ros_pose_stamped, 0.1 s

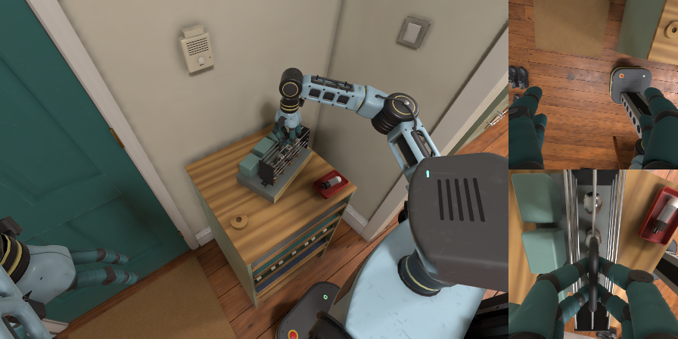R 553 -204 1007, 0 0 -100, -98 -19 0, 0, tips 18 -4 131, 19 5 131, -19 4 131, -19 -5 130. L 370 433 1227, 0 0 -100, 0 -100 0, 112, tips 19 66 131, 19 -66 131, -19 -66 131, -19 66 131. Base. Camera 142 282 1592, 50 -40 -77, -66 -75 -4
right_pose: {position: {x: 0.5527, y: -0.2044, z: 1.0073}, orientation: {x: -0.772, y: 0.635, z: 0.000, w: 0.002}}
right_gripper: {position: 0.0000}
right_thumb: {thumb_x: 0.0181, thumb_y: -0.0044, thumb_z: 0.1308}
right_index: {index_x: 0.0186, index_y: 0.0052, index_z: 0.1308}
right_middle: {middle_x: -0.0186, middle_y: 0.0042, middle_z: 0.1305}
right_ring: {ring_x: -0.0186, ring_y: -0.0054, ring_z: 0.1303}
left_pose: {position: {x: 0.3698, y: 0.4334, z: 1.2272}, orientation: {x: 1.000, y: 0.000, z: -0.001, w: 0.001}}
left_gripper: {position: 0.1117}
left_thumb: {thumb_x: 0.0186, thumb_y: 0.0660, thumb_z: 0.1311}
left_index: {index_x: 0.0186, index_y: -0.0661, index_z: 0.1310}
left_middle: {middle_x: -0.0186, middle_y: -0.0661, middle_z: 0.1310}
left_ring: {ring_x: -0.0186, ring_y: 0.0661, ring_z: 0.1311}
base: {forward: 0.0000, left: 0.0000, turn_left: 0.000}

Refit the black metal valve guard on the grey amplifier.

right_pose: {position: {x: 0.5524, y: -0.2039, z: 1.0042}, orientation: {x: -0.778, y: 0.629, z: 0.001, w: 0.002}}
right_thumb: {thumb_x: 0.0181, thumb_y: 0.0035, thumb_z: 0.1271}
right_index: {index_x: 0.0186, index_y: -0.0070, index_z: 0.1250}
right_middle: {middle_x: -0.0186, middle_y: -0.0079, middle_z: 0.1247}
right_ring: {ring_x: -0.0186, ring_y: 0.0066, ring_z: 0.1245}
left_pose: {position: {x: 0.3696, y: 0.4334, z: 1.2272}, orientation: {x: 1.000, y: 0.000, z: -0.001, w: 0.000}}
base: {forward: 0.0000, left: 0.0001, turn_left: 0.000}
